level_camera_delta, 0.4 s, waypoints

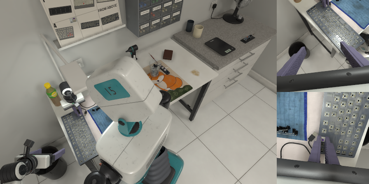R -394 989 614, 1 100 1, -85 2 -52, 11. L -433 849 312, 0 82 57, 100 0 1, 104. Base. Camera 1021, -1 78 62, 100 1 0

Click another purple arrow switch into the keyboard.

R500500500500500500515 L500500500 B500500500
